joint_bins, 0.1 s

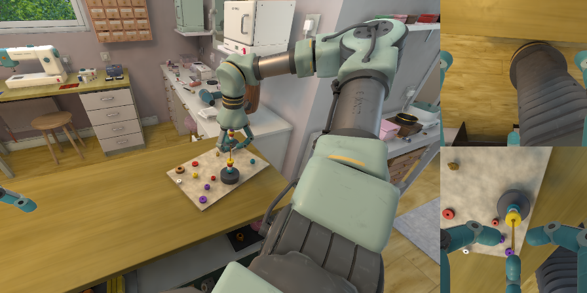R joints 4 116 -16 108 -94 86 19, 331 -534 149, 0 0 -100, -83 55 0, 31, tips 0 -24 132, 20 12 133, -20 11 133. L joints 113 14 -87 91 -109 121 -52, 452 7 262, 0 0 -100, 0 -100 0, 142, tips 0 82 147, 71 -41 147, -71 -41 147. Torso joints 302. Head -57 36. Camera 73 -76 533, 44 -68 -59, -83 -55 0

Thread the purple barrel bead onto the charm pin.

122 128 136 131 128 126 135 51 128 129 128 127 127 127 130 127 127 128 128 128 128 128 128 128 255 128 128 128 128 128 128 128 128 128 128 128 128
